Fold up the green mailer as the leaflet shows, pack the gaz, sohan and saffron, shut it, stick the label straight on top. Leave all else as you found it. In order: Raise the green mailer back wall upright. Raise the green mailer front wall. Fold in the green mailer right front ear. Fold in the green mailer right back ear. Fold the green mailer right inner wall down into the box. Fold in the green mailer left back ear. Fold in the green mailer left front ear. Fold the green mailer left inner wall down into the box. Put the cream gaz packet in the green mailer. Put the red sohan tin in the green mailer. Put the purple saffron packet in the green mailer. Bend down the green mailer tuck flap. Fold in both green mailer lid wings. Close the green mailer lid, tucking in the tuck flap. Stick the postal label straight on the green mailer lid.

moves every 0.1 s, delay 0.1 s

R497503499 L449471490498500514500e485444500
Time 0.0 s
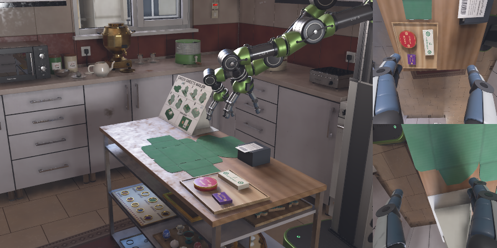C518 R548671815500600500407500463126t500425646i512574647m488574647e609589801 L559624674500600500593500538126t500575645i512426647m488426647e619543680

L472496494499498504500e493473500
L453476490498500512500e488451499
R497503499 L495524496501499497500e499499500
L513545497503501492500e509528501
L529580498503501492500e524567502
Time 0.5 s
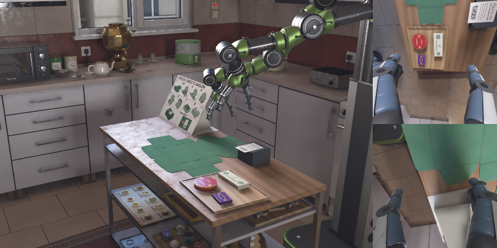C518 R548671815500600500407500463126t500425646i512574647m488574647e610589801 L554622673493600499592507538126t500575645i512426647m488426647e619542679

L492535489502504503500e516540499
L445491479500507520500e502507496
L471505482501505511500e517535497
L457500478500507517500e515530495
L443491472498506523500
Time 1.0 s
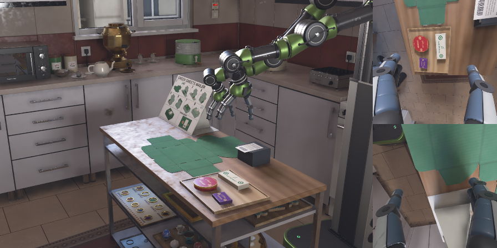C518 R548671815500600500407500463126t500425646i512574647m488574647e610589801 L552630669484599501593515533126t500575645i512426647m488426647e622549677

L443487469498505523500
L517559485504505499500
L545582490505506493500
L550581491505507495500
L526545485502508507500
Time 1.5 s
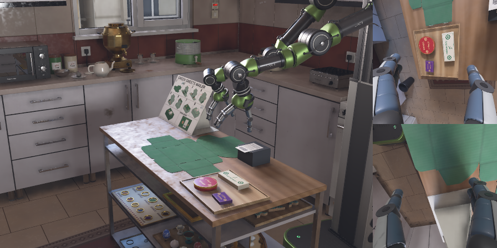C518 R548671815500600500407500463126t500425646i512574647m488574647e610589801 L553641663472596506593525525126t500575645i512426647m488426647e628560674

L521527484501508512500
L525520486500509513500
L530514487499509514500
L535510488498509514500
L539505490497509513500
